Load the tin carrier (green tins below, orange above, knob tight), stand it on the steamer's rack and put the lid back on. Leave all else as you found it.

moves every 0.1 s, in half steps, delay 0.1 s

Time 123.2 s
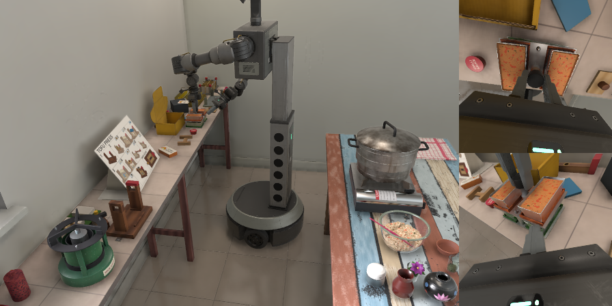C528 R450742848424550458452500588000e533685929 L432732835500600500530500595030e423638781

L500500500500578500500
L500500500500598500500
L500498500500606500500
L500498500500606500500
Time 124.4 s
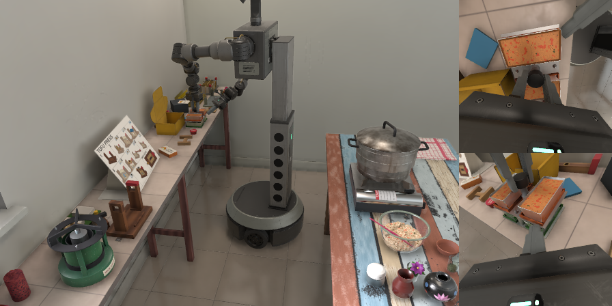C528 R450742848424550458452500588000e533685929 L432732835500600500574500433030e424623789

L500498500500606500500e502490502
L500498500500594500500
L500498500500572500500
L500498498500542500500
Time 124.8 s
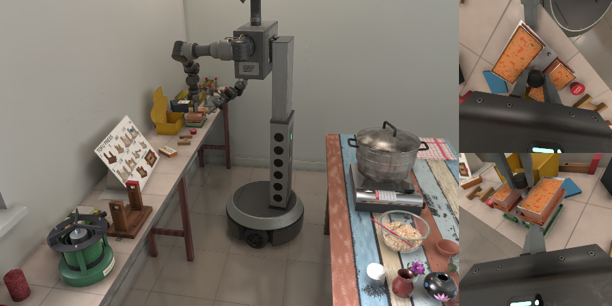C528 R450742848424550458452500588000e533685929 L432732835500600500516500401030e425620790

L500498498500518500500
hold
hold
L500498500500500500500
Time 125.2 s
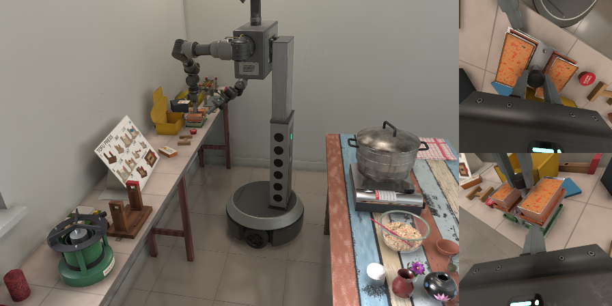C528 R450742848424550458452500588000e533685929 L432732835500600500503500400030e425620791

hold
L500498500500500500514
hold
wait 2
L500500498500492500500
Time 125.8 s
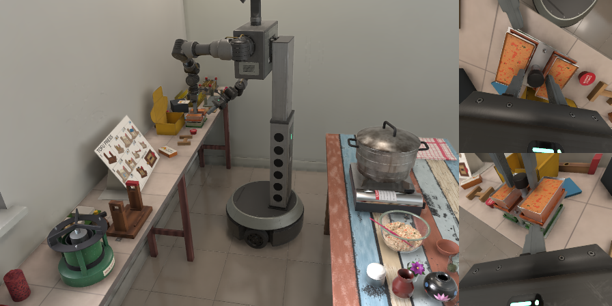C528 R450742848424550458452500588000e533685929 L432732835500600500503500400044e425620791

L500500498500476500500
L502500500500446500500
L500500500500412500500
L500500500500390500500
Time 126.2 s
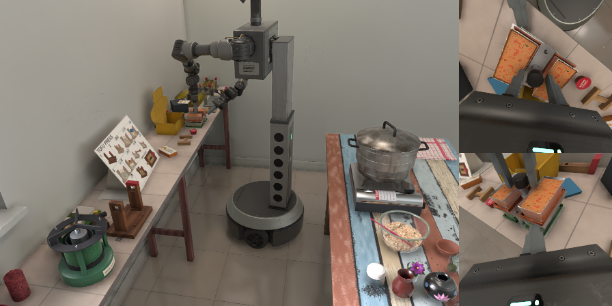C528 R450742848424550458452500588000e533685929 L432732835500600500527500404044e424622789

L500500500500382500500
L502500500500380500500
L500500500500378500500
L500500500500380500500
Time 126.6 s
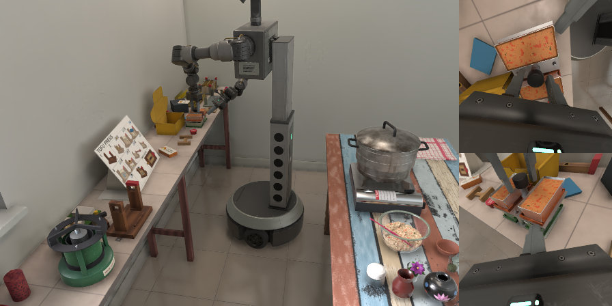C528 R450742848424550458452500588000e533685929 L432732835500600500588500453044e423629785

L500500498500380500500
L500500500500380500500
L500500500500380500500
L502502500500378500500
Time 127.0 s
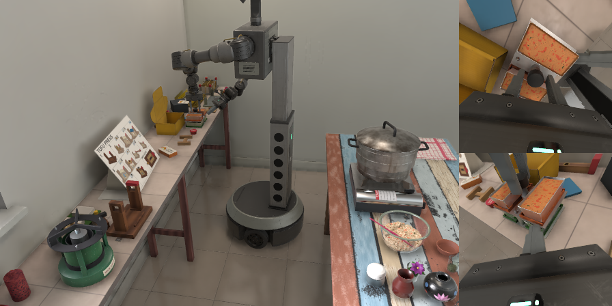C528 R450742848424550458452500588000e533685929 L432732835501600500594499533044e423636781

L500500500500380502500e502514498
L500500500500378502500
L500498500500380500500e500498502
L500500500500394498500
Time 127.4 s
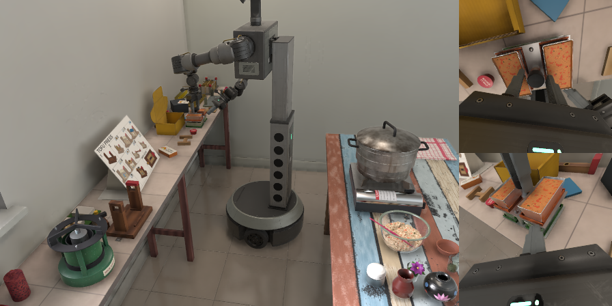C528 R450742848424550458452500588000e533685929 L432732835500600500540500592044e423639780

L500500500500424500500e500498500
L502502498500454500500
L500500500500480500500
hold
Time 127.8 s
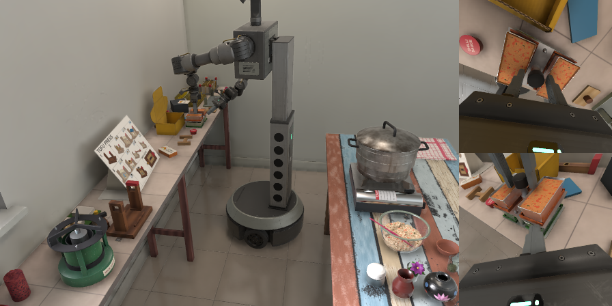C528 R450742848424550458452500588000e533685929 L432732835500600500493500600044e423639780

hold
hold
L500500500500500500460
L500500500500500500460
L500500500500500500460
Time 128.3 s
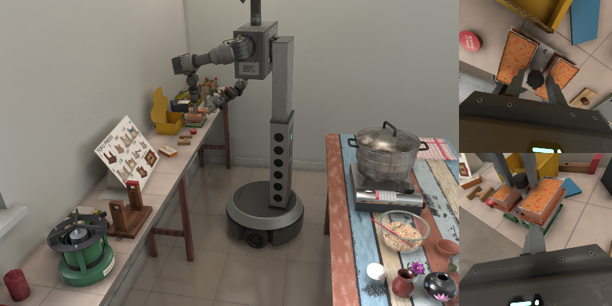C528 R450742848424550458452500588000e533685929 L432732835500600500492500600037e423639780

L500500500500500500463
hold
hold
L500500500500510500500
L500500500500526500500
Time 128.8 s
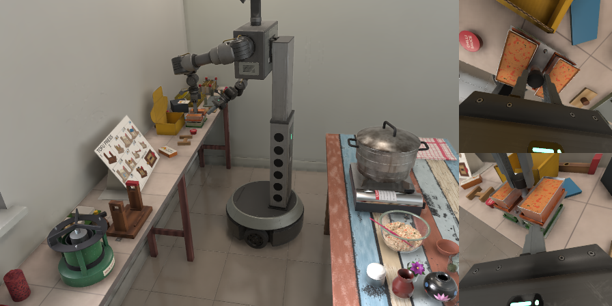C528 R450742848424550458452500588000e533685929 L432732835500600500494500600030e423639780

L500500500500552500500
L500500500500582500500
L500500500500604500500
L500500500500612500500
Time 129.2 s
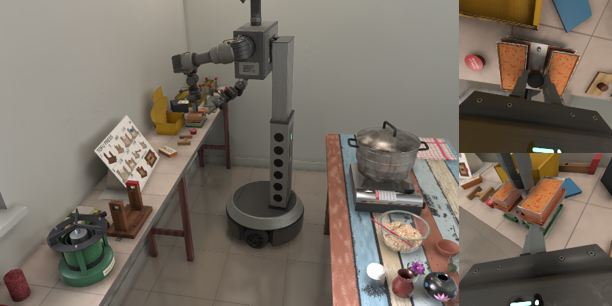C528 R450742848424550458452500588000e533685929 L432732835500600500542500591030e423636781

L500500500500614500500
L500500500500612500500
L500500500500614500500
L500500500500614500500e502464516
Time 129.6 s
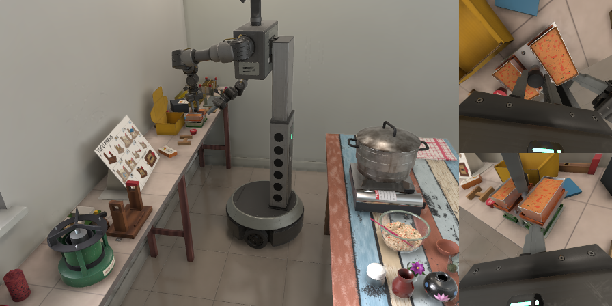C528 R450742848424550458452500588000e533685929 L432732835500600500594500535030e423630784

L500500500500612500500
L500500498500612500500
L500500498500614500500
L500500498500614500500e504476513
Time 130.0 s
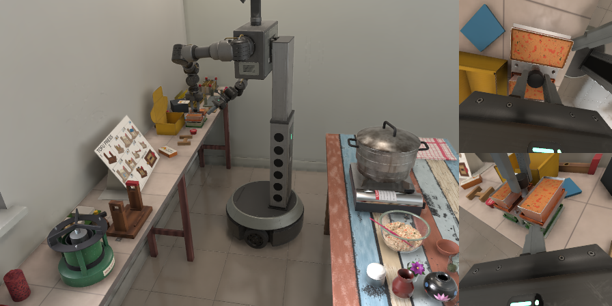C528 R450742848424550458452500588000e533685929 L432732835500600500591500459030e424624788

L500498498500612500500e503484508
L500498500500612500500e500500500
L500498500500602500500
L502500498500580500500
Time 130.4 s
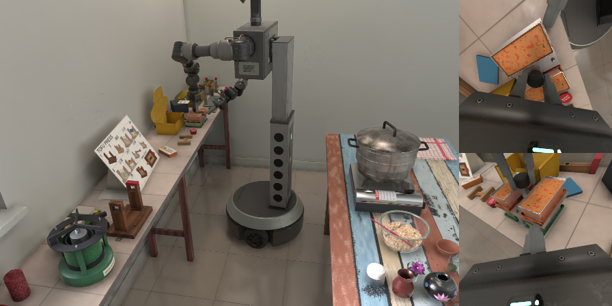C528 R451742848424550458452500587000e533685929 L431732835500600500543500410030e424622789

L502500496500552500500
hold
L504500497498512498500
hold
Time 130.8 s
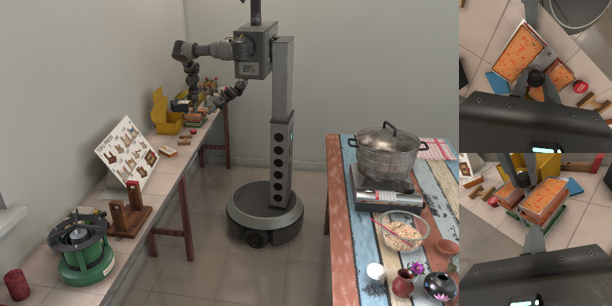C528 R451742847424550457451500587000e533685929 L431732835500600500524500403029e424621790

hold
R506486513
R522472521 L506498497
R538452531 L504494497498498500500
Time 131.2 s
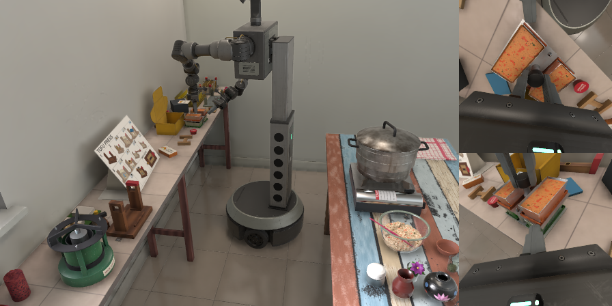C528 R453740849424550458452500588000e534684931 L431732835500600500522500402029e424621790

R550438537500502498500e534458549 L504486499498490500500
R530422546501508492500 L502472498498488500500
R503412553502514488500 L500454500500490500500
R479408558502518484500 L500434502502484500500
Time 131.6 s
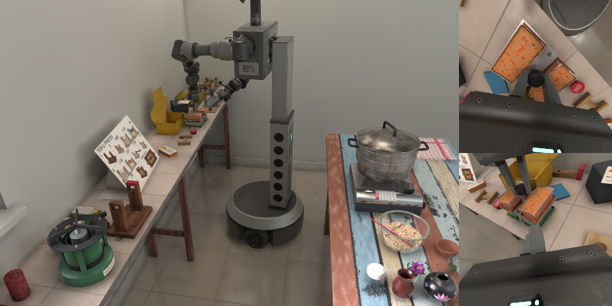C528 R458726858425554462456502590000e539674941 L432729835500600499528499404029e424619789

R464406560503520480500 L500412500500474500500
R458408557501522480500 L500404500500466500500
R458410557501522480500e412382545 L500406500500464502500
R465416554503520480500e397362535 L502416500502464500500
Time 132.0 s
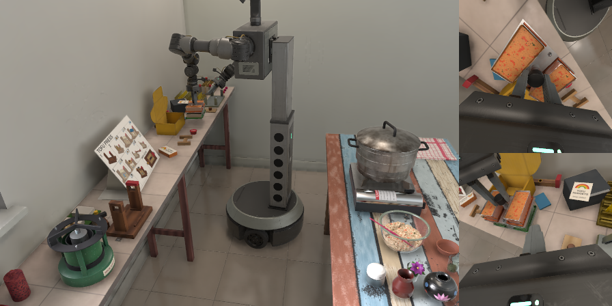C528 R451708869428563473470506595000e528657951 L432713835500600500547499412029e422608786

R465414556503520480500e388344522 L502418500500466500500
R469414555503522480500e389334504 L500416498500466500500
R473412555503522478500 L502416498500464500500
R481404558505524476500 L501412496502462500500
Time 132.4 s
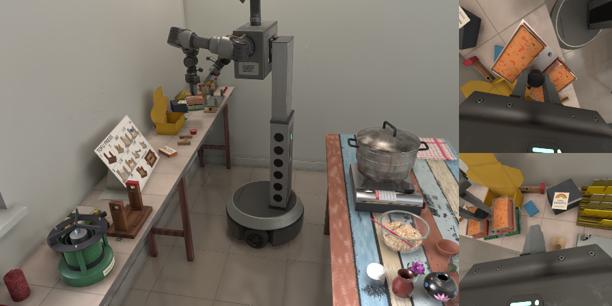C528 R444691880433572483484508598000e508626953 L431698835501600500567499426029e422598782

R491400557505526474500 L499412490502462500500
R501394555505528474500 L498412482500462500500
R512392552503528474500 L494414471500462500500
R518392549503528474500e513366475 L491418461500464502500
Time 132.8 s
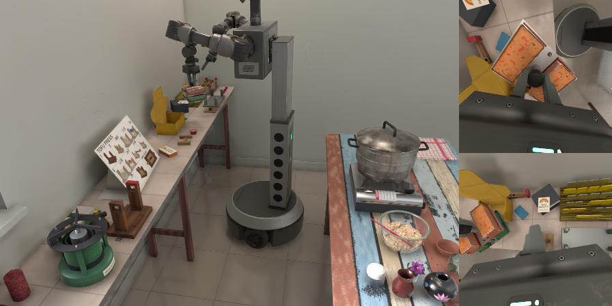C528 R444670891443582496503507600000e503597950 L431682832501600500584499446029e422588776

R522390545504528472500e528360473 L487418446500462502500
R525390541504526472500e539358463 L484424433500464500500e498450423
R525392539503526474500e547370460 L480432419500466500500e505440414
R522406533503522478500e543396463 L479440413500470500500e509442410
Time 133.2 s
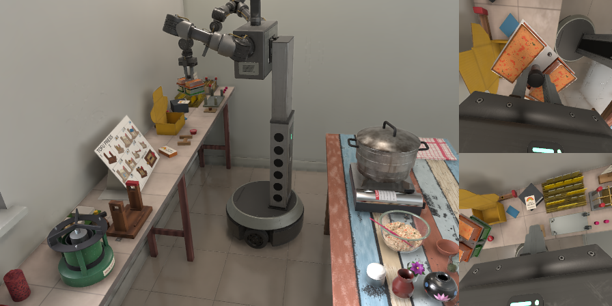C528 R448649900458590506522503597000e510571944 L427669819501600500595499469029e421579762

R519426525502518482500e532424468 L477442410500470500500e510450406
R514450518502512488500e521446474 L477442412500470500500e510464405
R508470513501508492500e515464480 L475444412500470500500e516466403
R503484506e508478487 L477444412500472502500e530454409
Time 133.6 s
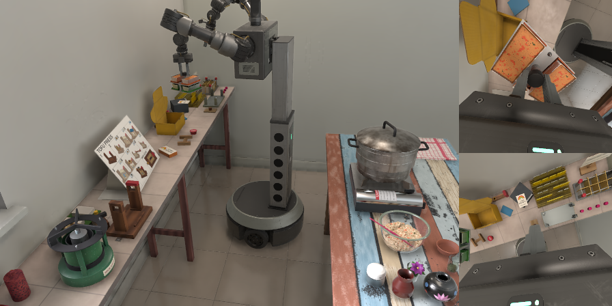C528 R450638904467594511532500595000e516559939 L422659802501600500599499489029e423571743

L477444410500470500500e535454412
L477442410500470500500e535462412
L479444413500472500500e535472416
R504500501 L481450425500476502500e539468432
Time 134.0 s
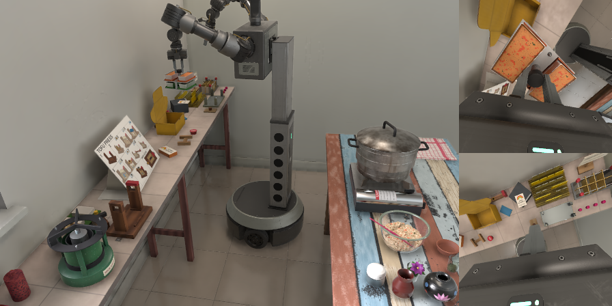C528 R450637905467594511532500595000e516558938 L417650784501600500600499510029e429564725

L485460442500480502500e537470450
L491468463500486500500e526480467
L495476479500492500500e515490480
L497484490e507494491
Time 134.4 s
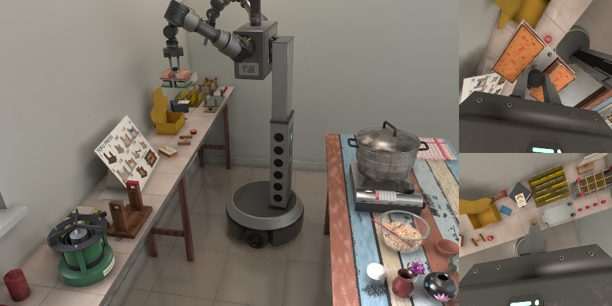C528 R450637904467594511532500595000e516558938 L415644775501600500598499520029e434561717

Le504494497
R502500500 L502490500500500500500
L504490501
hold
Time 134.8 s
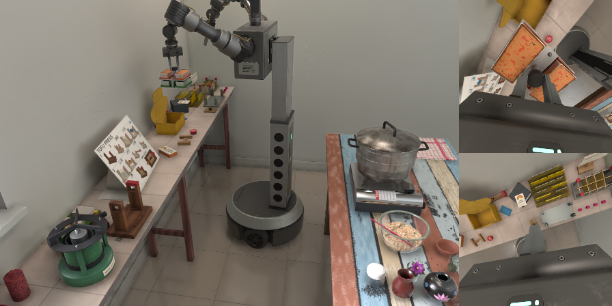C528 R450637905467594511532500595000e516558938 L414644774500600500598500521029e435560717

hold
hold
R504498501 L504490502
R506498501 L506490503
hold
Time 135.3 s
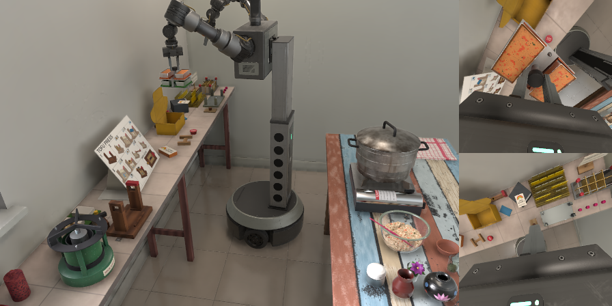C528 R450637905467594511532500595000e516558938 L414644774500600500598500521029e435560717

hold
hold
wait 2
B499500505
B498500513
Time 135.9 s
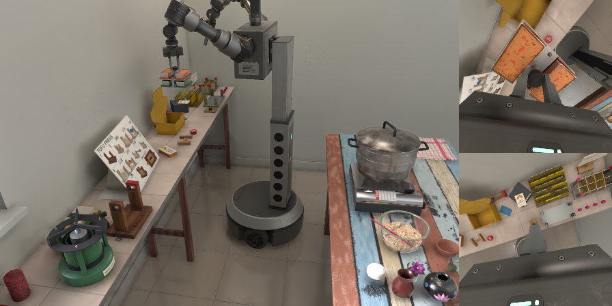C528 R450637904467594511532500595000e516558938 L415644774500600500598500521029e435560716

B497500524
L504490497 B496500534
R502498496 B495500544
R501498496 L505490495500498500500 B494500552
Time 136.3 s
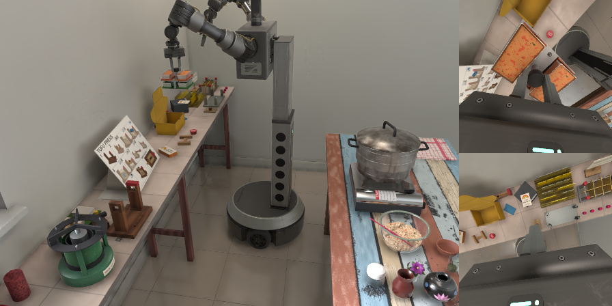C528 R443637895467594508523500597000e505558934 L419644762500600500596500530029e445560706

L504490497 B492500560
B491499566
B491499572
R506498499 B491499576
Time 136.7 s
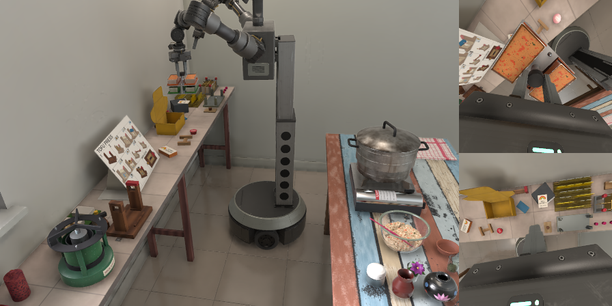C528 R430637873466594502504500600000e484558924 L432644738500600500588500548029e468560688

L504490501 B490499580
B489499583
B489499583
B489499585
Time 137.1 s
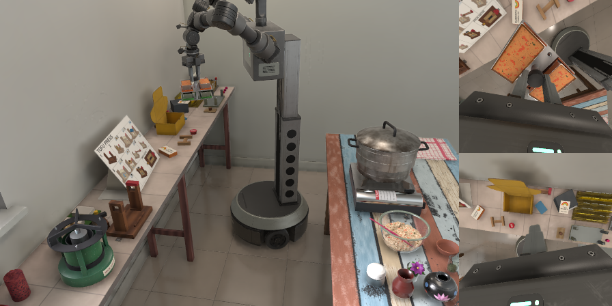C528 R421637843466594493480500598000e461558905 L455644712500600500574500567029e501560672

R504496502 L506490503 B490499582
B490499579
B491499576
R501500504 B491499573
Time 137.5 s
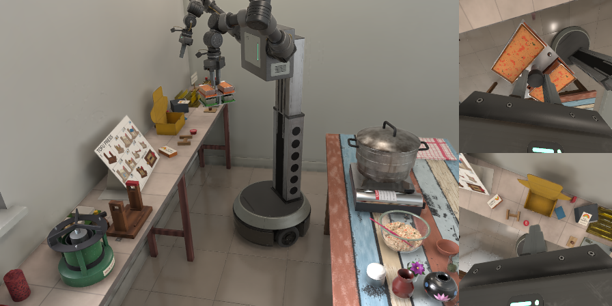C528 R419637811469594486458500591000e444558881 L483644692500600500556500583029e537560664

B492499566
B492499559
B494499551
R501500508 L499490506 B495499543
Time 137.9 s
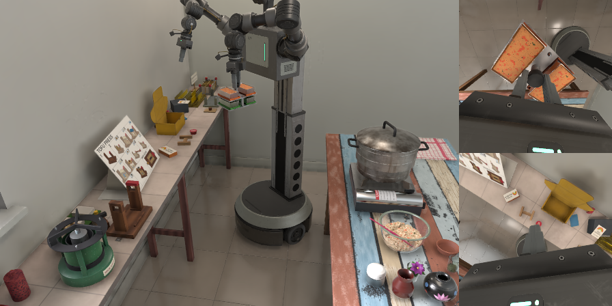C528 R423637788472594481443500582000e434558861 L507644682500600500541500591029e565560664

L495490505 B496500534
B497500525
B498500515
R499500506 L497490506 B500500508
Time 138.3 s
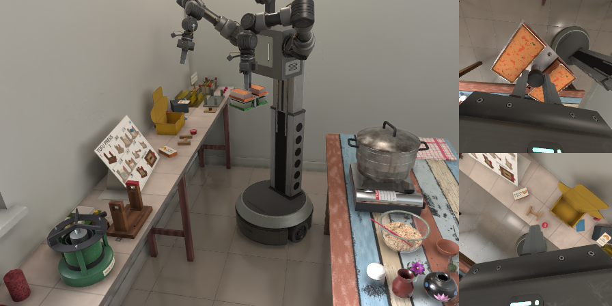C528 R425637778473594478436500577000e431558852 L517644679500600500533500594029e576560666

B503500508
B508500517
R498500500 B513500530
L502494496 B518500542
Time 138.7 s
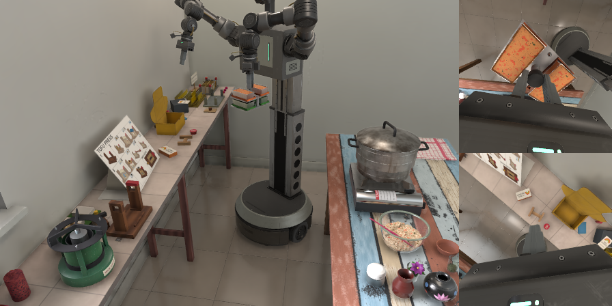C528 R424637772474594477433500574000e427558845 L520644677500600500529500596029e580560665

R501500492 B522501553
B527501563
L504490499 B530502570
R502498500 B532502575
